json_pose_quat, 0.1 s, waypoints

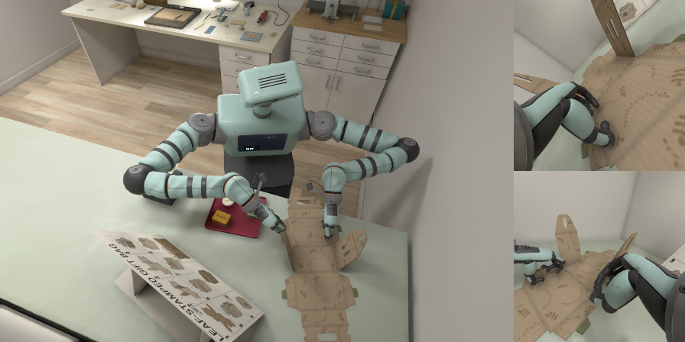R 498 35 82, -9 62 -78, 95 28 11, 0, tips 14 33 90, 17 43 91, 6 37 55. L 496 189 4, 20 -3 -98, -97 14 -20, 18, tips 14 -18 90, 14 -61 92, 5 -36 62. Base. Camera 941 -102 872, -65 7 -76, 8 100 2
{"right": {"position": [0.498, 0.035, 0.082], "rotation": [0.232, -0.548, -0.767, -0.240], "gripper": 0.000, "thumb": [0.014, 0.033, 0.090], "index": [0.017, 0.043, 0.091], "middle": [0.006, 0.037, 0.055]}, "left": {"position": [0.496, 0.189, 0.004], "rotation": [0.066, -0.651, 0.752, -0.077], "gripper": 0.018, "thumb": [0.014, -0.018, 0.090], "index": [0.014, -0.061, 0.092], "middle": [0.005, -0.036, 0.062]}, "base": [0.000, 0.000, 0.000]}

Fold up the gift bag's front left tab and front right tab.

{"right": {"position": [0.499, 0.035, 0.082], "rotation": [0.232, -0.548, -0.767, -0.239], "thumb": [0.015, 0.034, 0.090], "index": [0.016, 0.041, 0.090], "middle": [0.006, 0.037, 0.057]}, "left": {"position": [0.495, 0.189, 0.001], "rotation": [0.063, -0.651, 0.752, -0.078], "gripper": 0.023, "thumb": [0.014, -0.013, 0.092], "index": [0.014, -0.060, 0.092]}}
